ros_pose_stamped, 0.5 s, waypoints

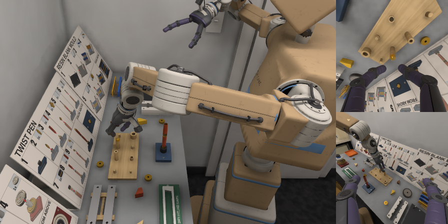R 401 -139 382, 55 70 -45, 80 -60 4, 126, tips 0 -74 146, 0 74 147. L 539 135 102, 31 -18 -93, 49 87 -1, 24, tips 0 21 146, 0 -20 146. Base. Camera 231 809 784, 15 -77 -62, -97 -25 7
right_pose: {position: {x: 0.4007, y: -0.1392, z: 0.3818}, orientation: {x: -0.758, y: -0.389, z: -0.475, w: 0.219}}
right_gripper: {position: 0.1261}
right_thumb: {thumb_x: 0.0000, thumb_y: -0.0744, thumb_z: 0.1461}
right_index: {index_x: 0.0000, index_y: 0.0736, index_z: 0.1467}
left_pose: {position: {x: 0.5394, y: 0.1349, z: 0.1020}, orientation: {x: 0.251, y: 0.951, z: -0.049, w: 0.174}}
left_gripper: {position: 0.0237}
left_thumb: {thumb_x: 0.0000, thumb_y: 0.0208, thumb_z: 0.1459}
left_index: {index_x: 0.0000, index_y: -0.0195, index_z: 0.1463}
base: {forward: 0.0000, left: 0.0000, turn_left: 0.000}

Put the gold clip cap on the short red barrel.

right_pose: {position: {x: 0.4007, y: -0.1393, z: 0.3818}, orientation: {x: -0.759, y: -0.389, z: -0.474, w: 0.219}}
left_pose: {position: {x: 0.5432, y: 0.1352, z: 0.0631}, orientation: {x: 0.250, y: 0.951, z: -0.048, w: 0.178}}
left_gripper: {position: 0.0239}
left_thumb: {thumb_x: 0.0000, thumb_y: 0.0209, thumb_z: 0.1459}
left_index: {index_x: 0.0000, index_y: -0.0191, index_z: 0.1465}
